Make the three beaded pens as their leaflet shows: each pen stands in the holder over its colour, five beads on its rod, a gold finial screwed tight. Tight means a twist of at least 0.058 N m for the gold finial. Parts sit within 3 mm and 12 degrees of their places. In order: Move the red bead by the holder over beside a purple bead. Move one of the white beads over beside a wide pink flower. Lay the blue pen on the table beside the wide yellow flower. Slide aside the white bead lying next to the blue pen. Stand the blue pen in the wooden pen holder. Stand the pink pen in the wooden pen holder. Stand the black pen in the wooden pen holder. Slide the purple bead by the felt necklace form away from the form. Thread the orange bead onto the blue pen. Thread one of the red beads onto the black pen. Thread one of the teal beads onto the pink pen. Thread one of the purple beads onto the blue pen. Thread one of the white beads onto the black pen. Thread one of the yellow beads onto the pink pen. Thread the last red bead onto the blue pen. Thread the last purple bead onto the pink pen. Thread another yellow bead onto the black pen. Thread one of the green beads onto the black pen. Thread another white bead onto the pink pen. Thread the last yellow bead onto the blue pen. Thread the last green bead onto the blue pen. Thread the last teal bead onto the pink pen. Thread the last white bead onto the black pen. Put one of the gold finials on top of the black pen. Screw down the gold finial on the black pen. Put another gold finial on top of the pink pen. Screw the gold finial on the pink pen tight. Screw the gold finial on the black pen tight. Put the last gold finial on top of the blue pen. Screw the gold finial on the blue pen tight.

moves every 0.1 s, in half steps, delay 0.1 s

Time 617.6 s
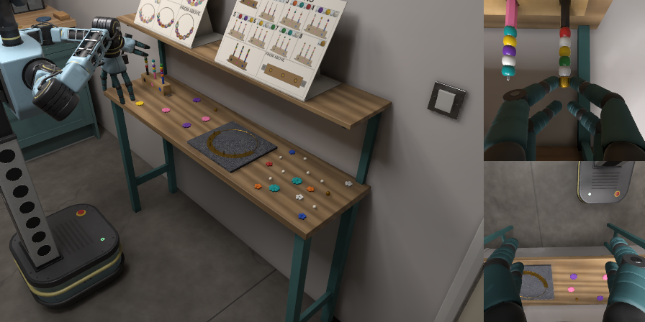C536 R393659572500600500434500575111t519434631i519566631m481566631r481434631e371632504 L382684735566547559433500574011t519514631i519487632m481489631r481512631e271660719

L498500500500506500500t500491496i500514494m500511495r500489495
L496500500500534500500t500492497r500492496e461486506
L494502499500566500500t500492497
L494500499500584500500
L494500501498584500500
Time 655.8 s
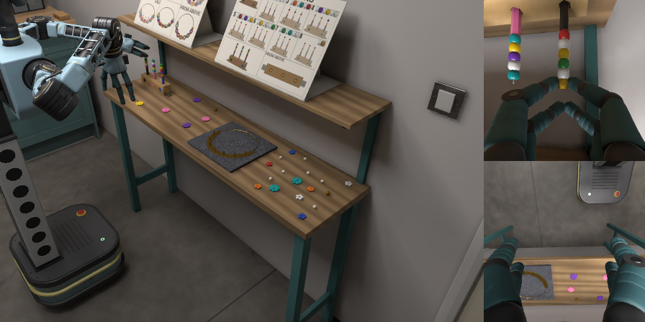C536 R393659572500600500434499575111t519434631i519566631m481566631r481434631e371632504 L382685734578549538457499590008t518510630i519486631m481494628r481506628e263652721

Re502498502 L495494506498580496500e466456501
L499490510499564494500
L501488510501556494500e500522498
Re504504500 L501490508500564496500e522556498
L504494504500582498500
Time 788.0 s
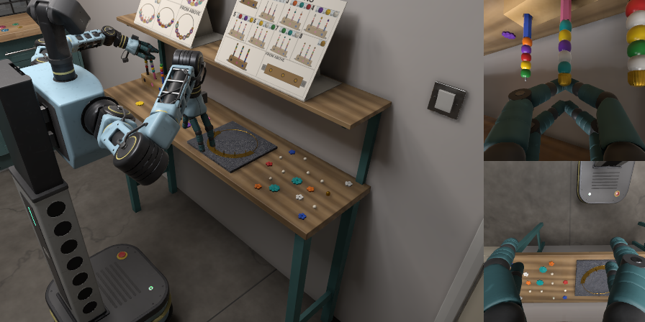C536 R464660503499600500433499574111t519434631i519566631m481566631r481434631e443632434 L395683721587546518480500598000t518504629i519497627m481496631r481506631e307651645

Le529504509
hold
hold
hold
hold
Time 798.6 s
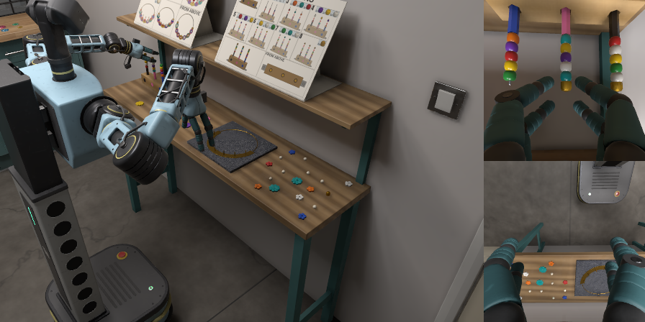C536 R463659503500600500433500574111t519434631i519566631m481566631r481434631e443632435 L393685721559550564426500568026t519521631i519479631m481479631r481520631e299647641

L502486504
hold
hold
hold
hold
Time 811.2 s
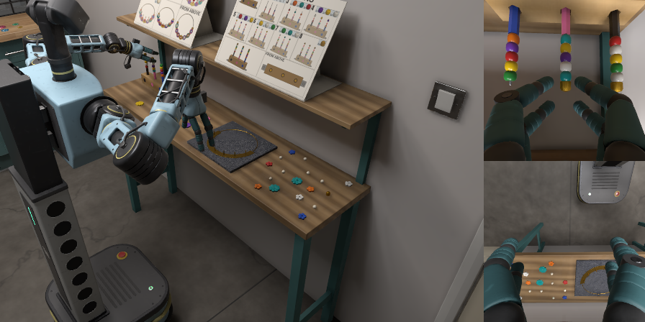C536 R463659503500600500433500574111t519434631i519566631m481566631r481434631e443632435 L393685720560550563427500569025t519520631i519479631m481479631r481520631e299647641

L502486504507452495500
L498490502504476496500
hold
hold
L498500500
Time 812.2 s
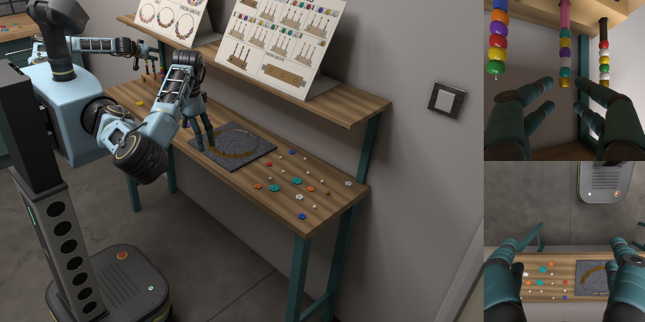C536 R463659503500600500433500574111t519434631i519566631m481566631r481434631e443632434 L393684722536547580409500541025t519520631i519479631m481479631r481520631e305647644

hold
Lt500497500i500504500m500503500r500497500
Lt500496500i500505500m500504500r500495500
Lt500496500i500505500
Lt500496500i500505500m500504500r500495500
Lt500496500i500505500m500504500r500495500
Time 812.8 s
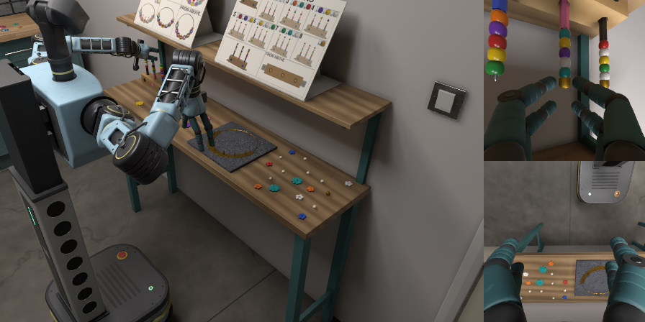C536 R463659503500600500433500574111t519434631i519566631m481566631r481434631e443632434 L393684722536547580409500541017t519516631i519483631m481482631r481516631e305647644

Lt500496500i500505500m500504500r500495500
Lt500496500i500505500m500504500r500495500
Lt500501500i500501500m500504501r500495500
Lt500501500i500500499m500504500r500495500
Lm500504500r500495500
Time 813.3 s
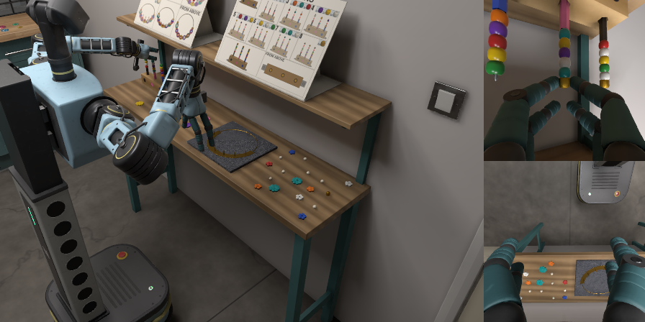C536 R463659503500600500433500574111t519434631i519566631m481566631r481434631e443632434 L393684722536547580409500541011t519513631i519487632m481487631r481510631e305647644

Lm500505500r500495500
L498498498500510500500m500505500r500497500
L498498500500520500500m500505500
L498498500500530500500t500492497i500511496m500510495r500489495
L496498500500534500500t500483493i500524489m500522487r500476486
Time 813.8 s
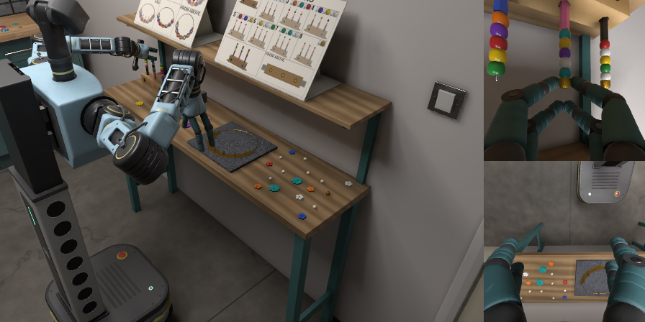C536 R463659503500600500433500574111t519434631i519566631m481566631r481434631e443632434 L393684722539548579411500545012t519514631i519486631m481492632r481506632e304647644

L496500500500536500500t500477487i500534479m500532476r500466475
L496498500500538500500t500478488r500467475
L498498500500538500500i500534478
L498498500500538498500m500531477
L498498500500536498500
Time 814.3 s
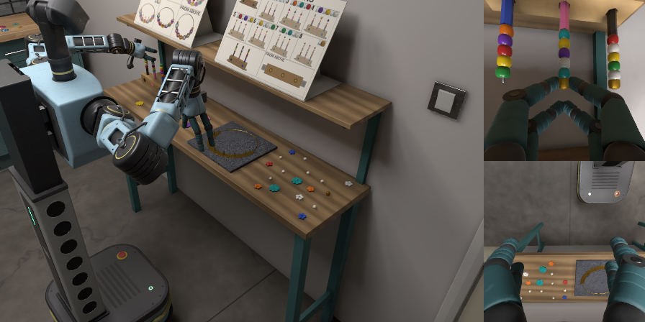C536 R463659503500600500433500574111t519434631i519566631m481566631r481434631e443632434 L394684722559548564427500568006t519511630i519488631m481494630r481504631e299647641

L498498500502536498500
L498498500502536500500
L498498502502536500500
L498498500500538500500
L498498500500538498500e517502510
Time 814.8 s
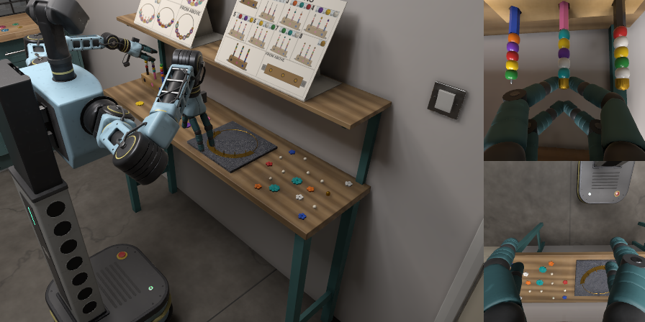C536 R463659503500600500433500574111t519434631i519566631m481566631r481434631e443632434 L393684722572548550444500583006t519511630i519488631m481494630r481504631e299647641

L498496498500538498500
L500496498502538498500
L500498498502538498500
L500498500500536498500
L500496498500528498500
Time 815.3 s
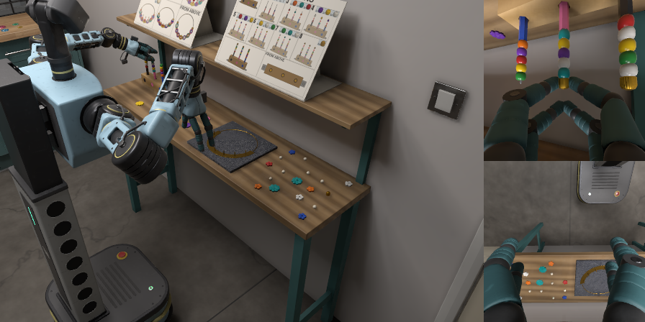C536 R463659503500600500433500574111t519434631i519566631m481566631r481434631e443631434 L394684722583548529467500594006t519511630i519488631m481494630r481504631e304648644

L500496498
hold
hold
hold
L498498498t499480490i500534477
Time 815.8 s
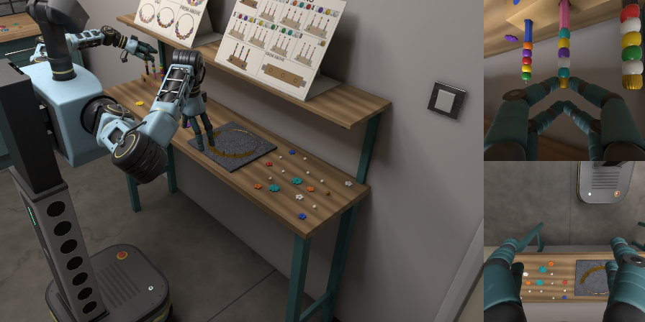C536 R463659503500600500433500574111t519434631i519566631m481566631r481434631e443631434 L394684721586547518479500598006t519511630i519488631m481494630r481504631e308649645

Lt500488494i500523488m500520488r500479487
Lt500498499i500504498m500504498r500496498
Lt500502500i500498500m500498500r500502500
Lt500503500i500496500m500497500r500504500
Lt500508500i500493500m500489500r500511500
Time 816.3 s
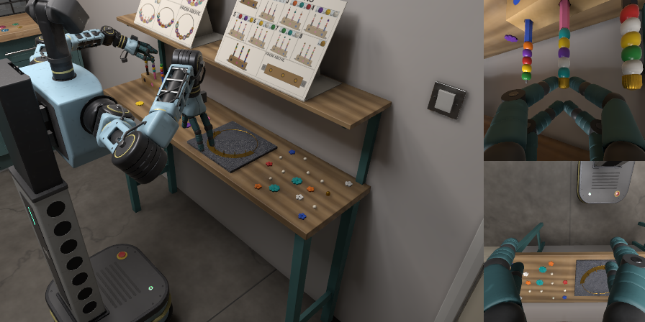C536 R463659503500600500433500574111t519434631i519566631m481566631r481434631e443631434 L394684721586547518479500598012t519513630i519485631m481492631r481507631e308649645

Lt500511501i500491500m500488500r500514500
Lt500506501i500495500
Lt500501501
hold
L496500498500484500500
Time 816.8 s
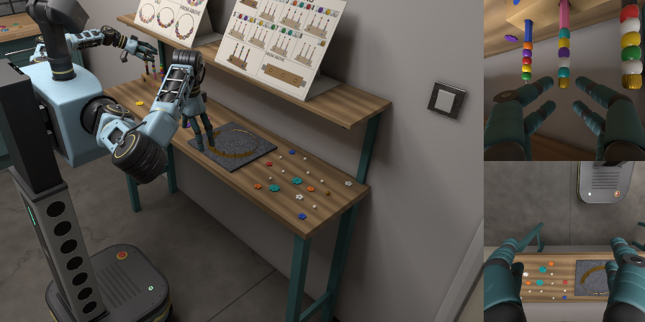C536 R463659503500600500433500574111t519434631i519566631m481566631r481434631e443631434 L394684721586547518479500598026t519521631i519479631m481480631r481520631e308649645

L494500495500462502500
L493498491500446502500
L493496489502438500500t500501500
L497494490502440498500
L505494492502444496500
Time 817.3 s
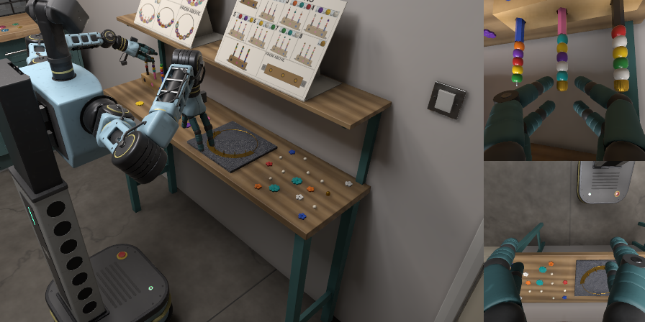C536 R463659503500600500433500574111t519434631i519566631m481566631r481434631e443631434 L392685722576549543451499587026t519521631i519479631m481480631r481521631e300647642

L509494495500448496500
L506492499502448496500
L504490500502450496500
L502490502504462496500
hold
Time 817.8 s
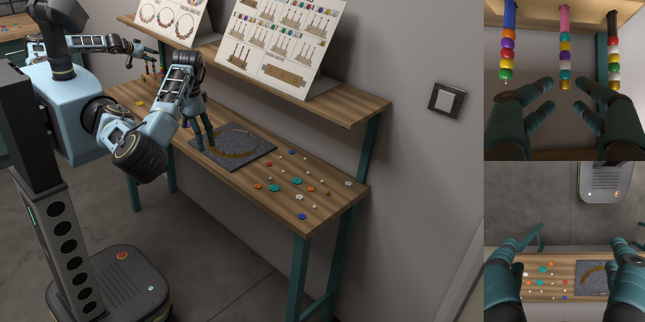C536 R463659503500600500433500574111t519434631i519566631m481566631r481434631e443631434 L393684721555548569422500562027t519521631i519479631m481480631r481521631e300646642

L500496502502490498500
L498498500
hold
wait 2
L498500500498498500500
hold
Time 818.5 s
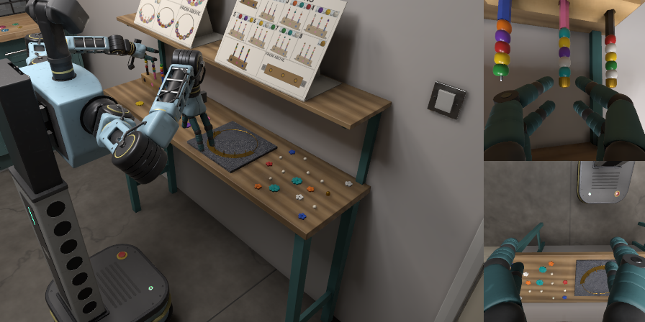C536 R463659503500600500433500574111t519434631i519566631m481566631r481434631e443631434 L393684722552547571419500559027t519521631i519479631m481480631r481521631e300646642

hold
L498498498
hold
Lt500495500i500505500m500504500r500495500
hold
Lt500495500m500504500r500495500
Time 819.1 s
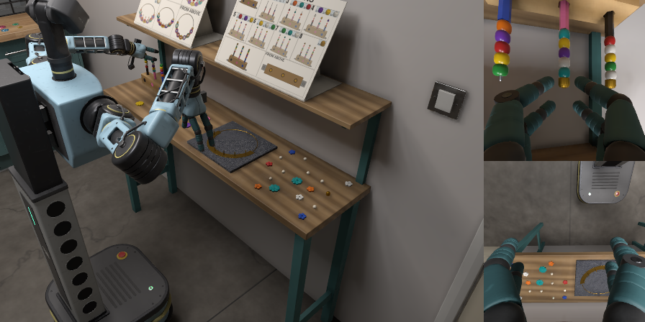C536 R463659503500600500433500574111t519434631i519566631m481566631r481434631e443631434 L393684722551547571419501558022t519519631i519481631m481481631r481519631e300646642

Lt500495500i500505500m500504500r500495500
Lt500495500i500504500m500504500r500495500
Lt500495500i500504500m500504500r500495500
Lt500495500i500505500m500504500r500495500
Lt499500500i500499500m500504500r500495500
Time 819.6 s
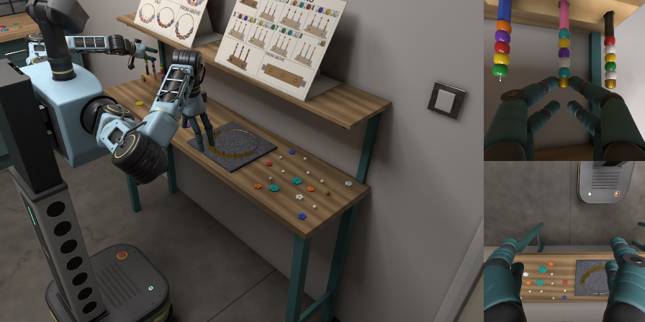C536 R463659503500600500433500574111t519434631i519566631m481566631r481434631e443631434 L393684722551547571419501558011t519512632i519485631m481487631r481511631e300646642

Lm500504501r500495500
Lt500501499i500500499m500504500r500495500
L498500498500508500500m500505500
L498500498500518502500t500498499i500502499m500502499r500499499
L498500500500528502500t500490496i500515494m500513493r500487493
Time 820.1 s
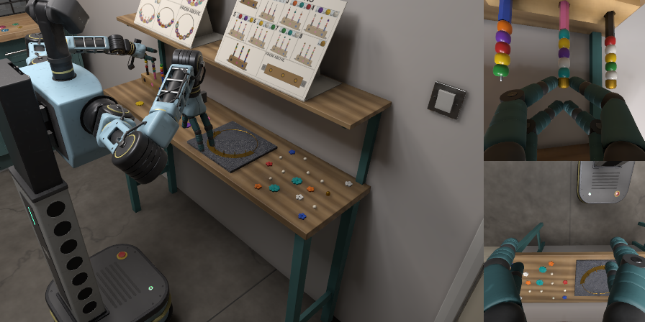C536 R463659503500600500433500574111t519434631i519566631m481566631r481434631e443631434 L393684722554548569421500561012t519513631i519485631m481492631r481506632e300646642

L498498500500534500500t500481491i500527486m500525484r500474483
L498496500500536498500t500477487i500534479m500532477r500468476
L498496500500536498500t500478488i500534479m500531478
L498496502502536500500t500480489r500469477
L500496504502536500500i500526483
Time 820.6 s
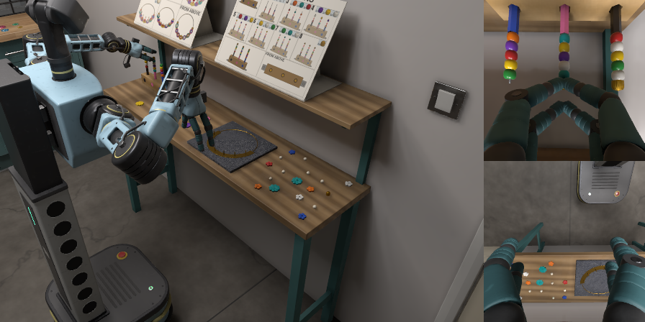C536 R463659503500600500433500574111t519434631i519566631m481566631r481434631e443631434 L393685721568548556436501577000t519504627i519494628m481494630r481504630e298646641

L502496504502538498500
L502496502502538498500
L504496502500538498500
L504496500500538498500i500525483
L504496500500538498500
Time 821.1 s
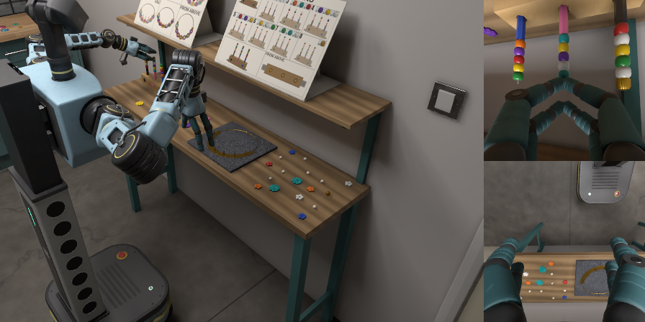C536 R463659503500600500433500574111t519434631i519566631m481566631r481434631e443631434 L393684721579548536458501591000t519504627i519494628m481494630r481504630e301647642

L504496500502538498500t500505503i500499501m500503499r500497499
L506496499502530498500t500503502i500502500m500505498r500494497
L506496497502520498500r500494497
Lm500507497r500493497
L504498496
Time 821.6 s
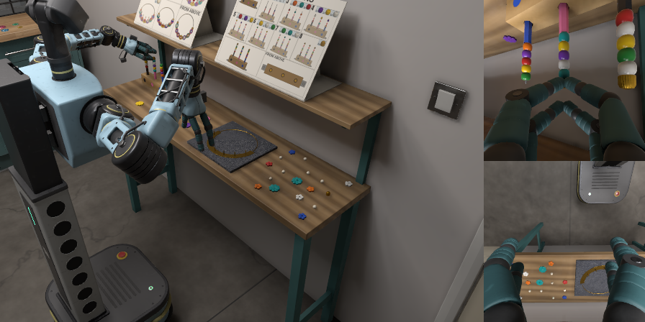C536 R463659503500600500433500574111t519434631i519566631m481566631r481434631e443631434 L393684722586547519478500598000t519507629i519493629m481493630r481505630e308649645

Lt499499500
hold
L500498498
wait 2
L502498496
Lm500506498
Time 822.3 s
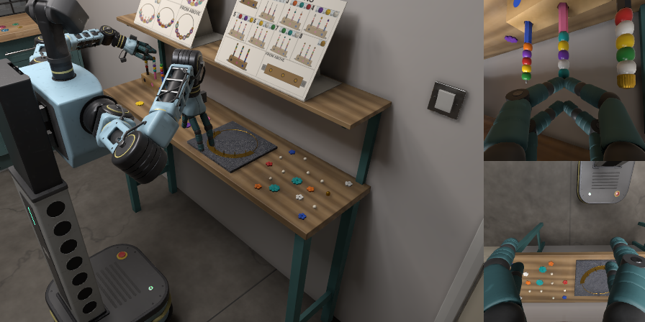C536 R463659503500600500433500574111t519434631i519566631m481566631r481434631e443631434 L393684722586547519479500598000t518506629i519493629m481493630r481505631e308649645

Li500501500m500503499r500497499
L504498496498500500500t500501500i500499500m500499500r500501500
Lt500503500i500497500m500497500r500503500
L507500495t500505500i500495500m500495500r500505500
Lt500513501i500487501m500489500r500514500
L502500496t500515502i500484502m500490500
Lt500513502i500488502m500492500
Lt500503501i500496501
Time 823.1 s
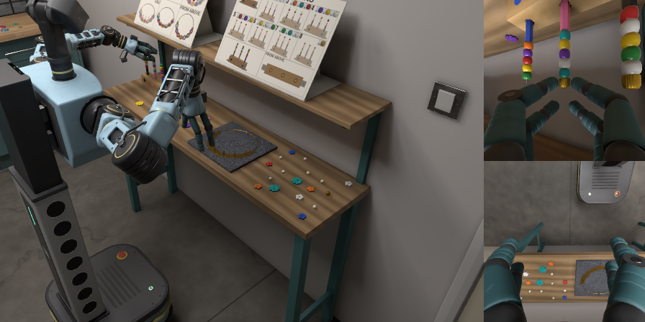C536 R463659503500600500433500574111t519434631i519566631m481566631r481434631e443631434 L394684721586547518479501598025t519521630i519480630m481482631r481518631e308649645

Li500501500
Lt500497500i500502500
L500500498500484500500
L500500496500462500500
L501500494502446500500
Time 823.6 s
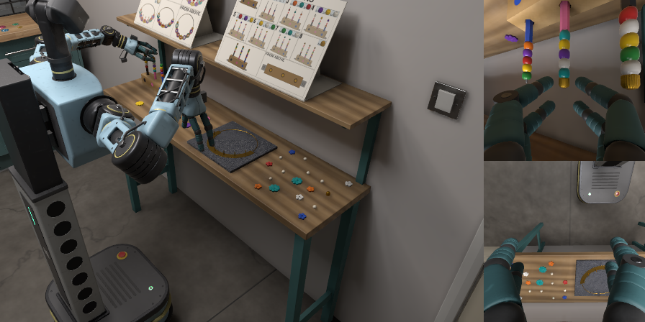C536 R463659503500600500433500574111t519434631i519566631m481566631r481434631e443631434 L393684722586547520477501597026t519521631i519479631m481480631r481520631e307649645

L501496492502438500500
L505494492502440498500
L509492493502446496500
L509494495502448496500
L508494497502450496500
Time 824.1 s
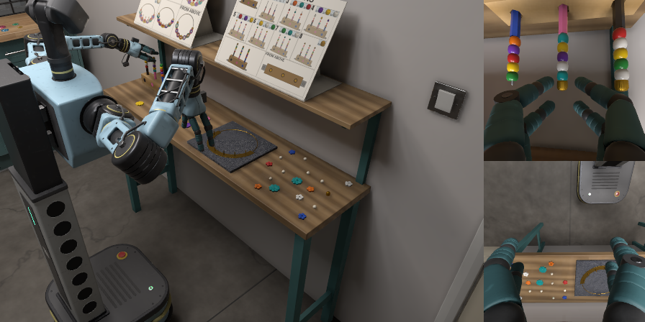C536 R463659503500600500433500574111t519434631i519566631m481566631r481434631e443631434 L394685722569548554438500579026t519521631i519479631m481479631r481521631e299646641

L504492500502450498500
L502490502502462496500
L500492502502476498500
hold
hold
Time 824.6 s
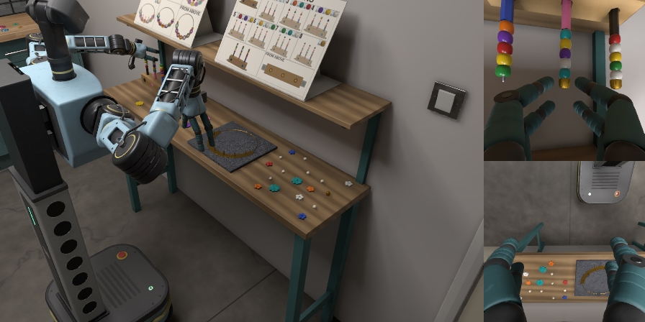C536 R463659503500600500433500574111t519434631i519566631m481566631r481434631e443631434 L394684722553547570420500560026t519521631i519479631m481479631r481521631e301646642

L498498500
hold
hold
L500498500
L500498502
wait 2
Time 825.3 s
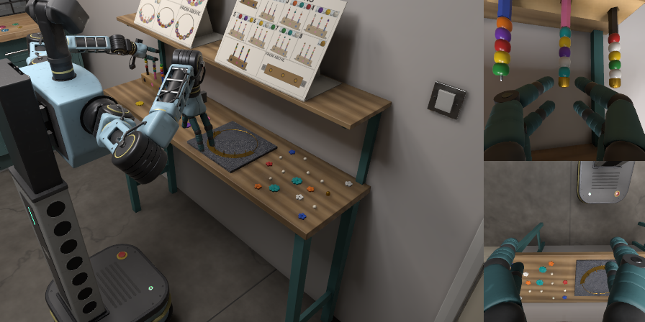C536 R463659503500600500433500574111t519434631i519566631m481566631r481434631e443631434 L394684722552547571419500559026t519521631i519479631m481479631r481521631e302646643

hold
Lt500496500i500504500m500504500r500496500
Lt500495500r500495500
Li500505500m500504500
Lt500495500i500505500m500504500r500495500
Lt500495500i500505500m500504500r500495500
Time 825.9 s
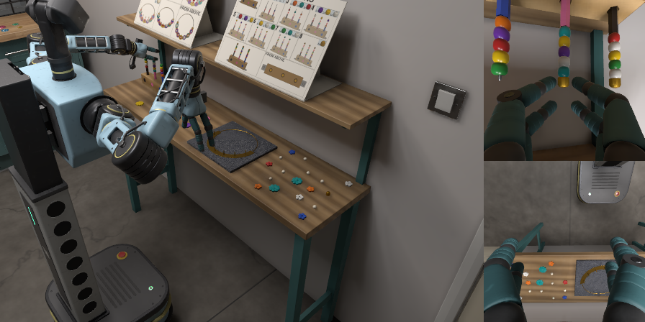C536 R463659503500600500433500574111t519434631i519566631m481566631r481434631e443631434 L394684723552547571419500559018t519516631i519483631m481483631r481517631e302646643

Lt500495500i500505500m500504500r500495500
Lt500495500i500505500m500504500r500495500
Lt500501500i500499500m500504500r500495500
Li500500499m500504500r500495500
L500500498i500500499m500504500r500495500
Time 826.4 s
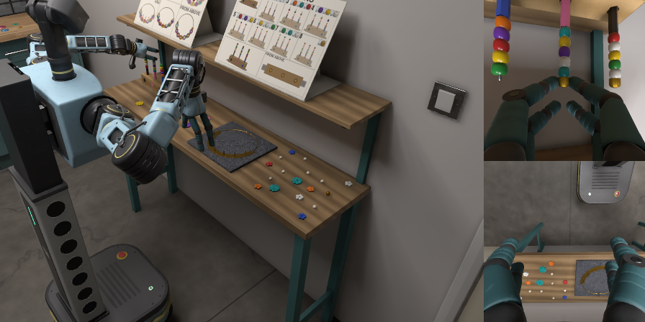C536 R463659503500600500433500574111t519434631i519566631m481566631r481434631e443631434 L394684722552547571419500559011t519512632i519486632m481488631r481510631e302646643

Lm500504500r500496500
L498500498500510500500m500504500
L494500497500522500500m500505500
L492498497500530500500t500491497i500512496m500511495r500488494
L492498497500534498500t500483492i500525488m500523486r500475485
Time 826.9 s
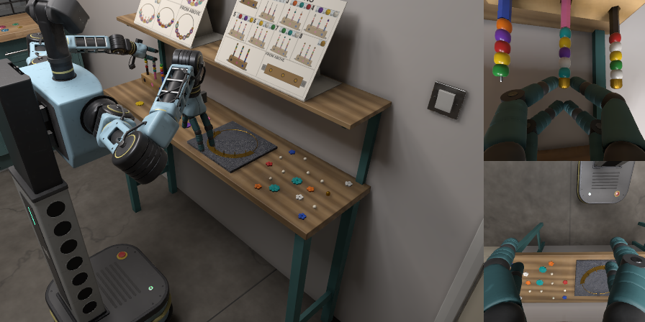C536 R463659503500600500433500574111t519434631i519566631m481566631r481434631e443631434 L394684722555547569422500562012t519514631i519486631m481492631r481506632e301646642

L492498497500536498500t500476487i500534479m500532476r500466475
L494498497500536498500
L494496499500536500500t500479488
L496496500502536500500t500479489
L498496500502538500500i500534478
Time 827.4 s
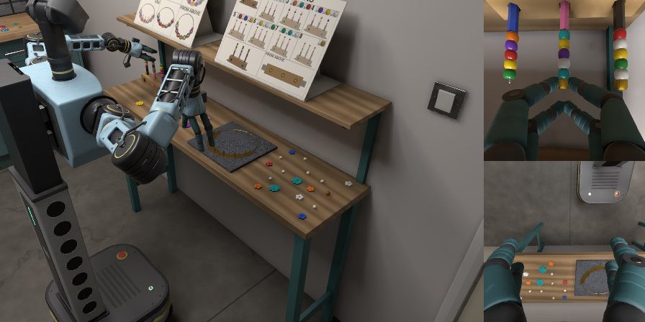C536 R463659503500600500433500574111t519434631i519566631m481566631r481434631e443631434 L393684722571548551441501581007t519510629i519488631m481495630r481504631e299646641

L500496498500538498500
L500496498500538498500
L498496498500538498500
L500496498502538498500
L498496500502538498500
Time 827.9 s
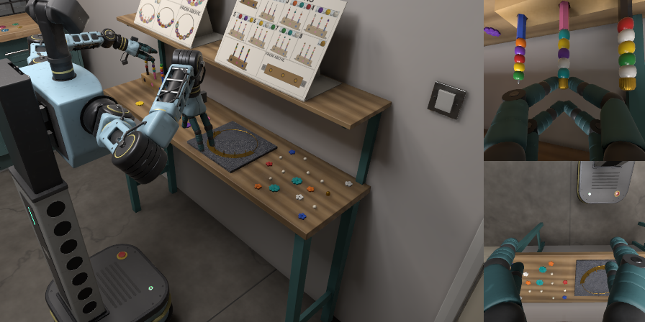C536 R463659503500600500433500574111t519434631i519566631m481566631r481434631e443631434 L394684722582548533462501593006t519510630i519488631m481495630r481504631e303648643

L500496498502528498500
hold
hold
L498496498
hold
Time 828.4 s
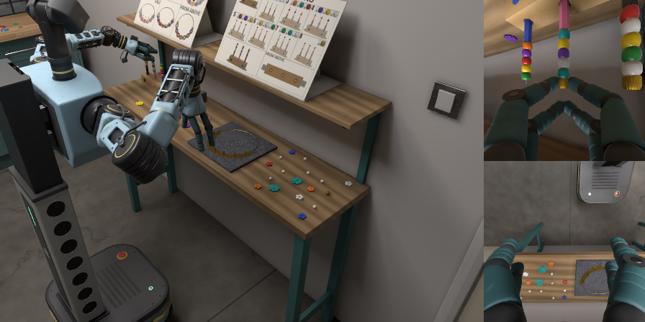C536 R463659503500600500433500574111t519434631i519566631m481566631r481434631e442631434 L394684722587547519479500598006t519510630i519488631m481495630r481504631e308649645

hold
Lt500489495i500521490m500518490r500480489
L498498498500500502500t500499499i500502499m500502499r500498499
Lt500502500i500498500m500498500r500502500
Lt500504500i500496500m500496500r500504500
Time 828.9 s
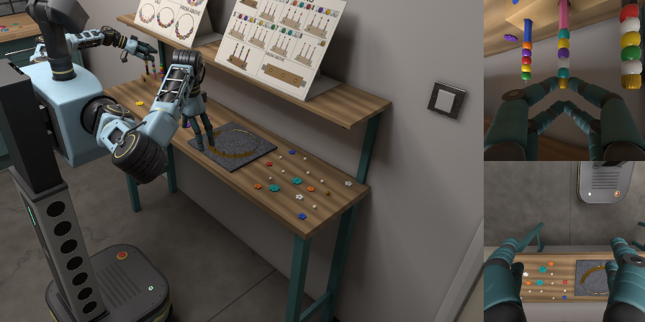C536 R463659503500600500433500574111t519434631i519566631m481566631r481434631e443631434 L394684722586547519479500598009t519511630i519486631m481493631r481505631e308649645

Lt500509501i500491500m500488500r500513500
Lt500511501i500491500m500488500r500514500
Lt500505501i500496500r500511500
Lm500495500
L498498496500488500500t500499500
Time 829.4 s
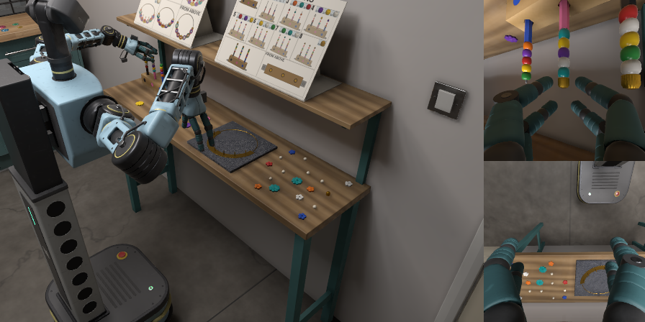C536 R463659503500600500433500574111t519434631i519566631m481566631r481434631e443631434 L394684722586547518479500598028t519521631i519478631m481481631r481519631e308649645

L496500496500466500500i500501500r500501500
L493500491500446500500
L493498489500436500500
L497494488500438498500
L503492488500444496500
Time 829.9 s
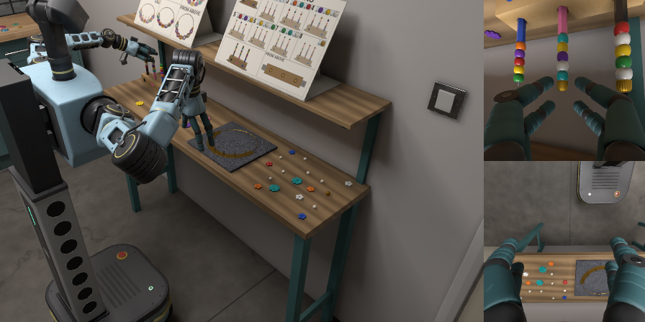C536 R463659503500600500433500574111t519434631i519566631m481566631r481434631e443631434 L392685722578549539455500590026t519521631i519479631m481480631r481521631e301647642

L507492493502448496500
L504494496502450496500
L504494498502440498500
L504494502502418498500
L506490505504410498500
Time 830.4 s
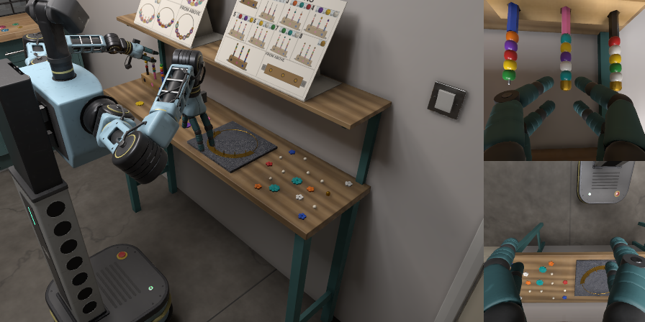C536 R463659503500600500433500574111t519434631i519566631m481566631r481434631e443631434 L393685721555549568422500563026t519521631i519479631m481479631r481521631e301646642

L504488504506432497500
L502492502504462496500
L498496500502484498500
hold
hold
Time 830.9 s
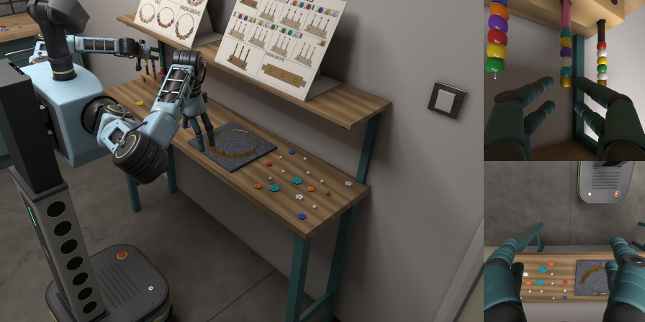C536 R463659503500600500433500574111t519434631i519566631m481566631r481434631e443631434 L393684722528547584405501531026t519520631i519479631m481479631r481521631e308646645

hold
L498500502500498502500
hold
hold
hold
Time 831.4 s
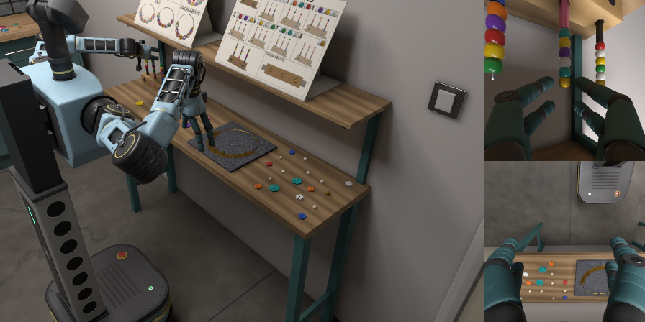C536 R463659503500600500433500574111t519434631i519566631m481566631r481434631e443631434 L393684722527547584405500530026t519520631i519479631m481479631r481521631e309646646

L498498498
Lt500496500i500505500m500505500r500495500
hold
Lt500496500i500505500r500495500
Lt500496500i500505500m500505500r500494500
Lt500496500i500505500m500505500r500495500
